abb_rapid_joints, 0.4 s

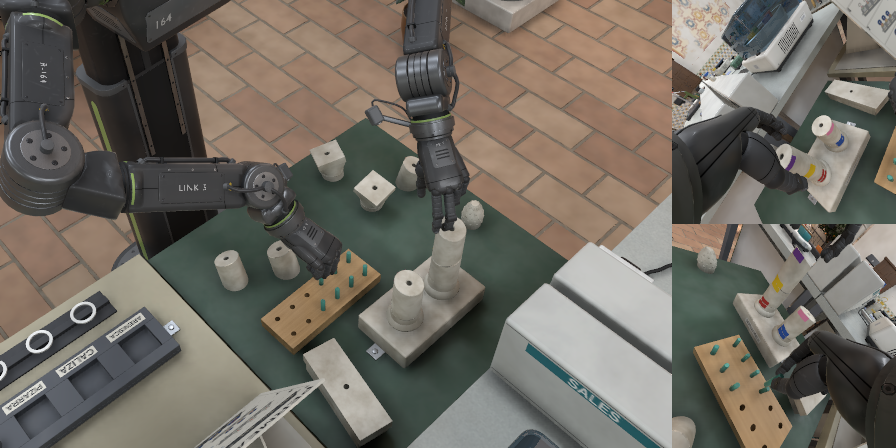R joints 78 44 -109 105 35 -46 69, 526 -132 111, 0 0 -100, 95 33 0, 0, tips 13 31 105, 14 47 106, 5 37 55, -8 34 49, -18 34 44. L joints 85 20 -95 76 66 -49 35, 633 1 226, 1 -1 -100, -86 51 -2, 60, tips 13 -3 105, 20 -76 106, 6 -76 106, -8 -34 56, -18 -33 50. Torso joints 752. Base. Camera 998 -637 1067, -42 48 -77, 76 66 0
T_ROB_R: MoveAbsJ [77.9,44.2,-108.9,105.2,35.2,-45.9,69.0], vmax, fine, tool0;
T_ROB_R: g_MoveTo 0.0;
T_ROB_R: Set_thumb [12.7,31.1,104.6];
T_ROB_R: Set_index [13.8,47.3,105.8];
T_ROB_R: Set_middle [5.5,37.2,54.7];
T_ROB_R: Set_ring [-8.1,34.2,49.2];
T_ROB_R: Set_little [-17.8,33.8,44.5];
T_ROB_L: MoveAbsJ [85.0,20.1,-95.1,76.3,66.1,-49.0,35.1], vmax, fine, tool0;
T_ROB_L: g_MoveTo 60.3;
T_ROB_L: Set_thumb [12.6,-2.9,104.9];
T_ROB_L: Set_index [19.9,-75.9,105.6];
T_ROB_L: Set_middle [5.5,-75.7,105.5];
T_ROB_L: Set_ring [-8.2,-33.8,55.5];
T_ROB_L: Set_little [-17.6,-32.5,49.8];
Set_torso [752.3];
Set_base [0.0,0.0,0.0];

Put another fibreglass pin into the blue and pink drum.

T_ROB_R: MoveAbsJ [87.6,36.2,-106.9,94.0,53.2,-45.7,57.8], vmax, fine, tool0;
T_ROB_R: Set_thumb [14.3,37.6,102.5];
T_ROB_R: Set_index [14.7,41.0,103.7];
T_ROB_R: Set_middle [5.5,37.2,56.2];
T_ROB_R: Set_ring [-8.2,34.9,50.3];
T_ROB_R: Set_little [-17.9,33.8,45.6];
T_ROB_L: MoveAbsJ [81.6,21.2,-99.5,99.9,42.8,-57.7,60.7], vmax, fine, tool0;
T_ROB_L: g_MoveTo 60.2;
T_ROB_L: Set_thumb [12.5,-2.7,104.9];
T_ROB_L: Set_index [19.9,-75.3,105.5];
T_ROB_L: Set_middle [5.5,-75.1,105.5];
T_ROB_L: Set_ring [-8.3,-33.9,55.2];
T_ROB_L: Set_little [-18.2,-32.7,49.1];
